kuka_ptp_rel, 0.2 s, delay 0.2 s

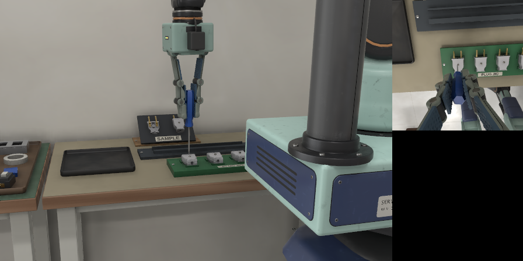R joints -55 28 -38 114 23 47 -7, 424 173 990, -2 -1 -100, 20 -98 1, 17. Torso joints 409. Base. Camera -486 393 1179, 94 -24 -25, -25 -97 1

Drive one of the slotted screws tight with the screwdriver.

PTP_REL {A1 4.22, A2 -1.56, A3 5.83, A4 0.80, A5 -4.25, A6 -1.49, A7 -21.91}
GRIP(0.0)
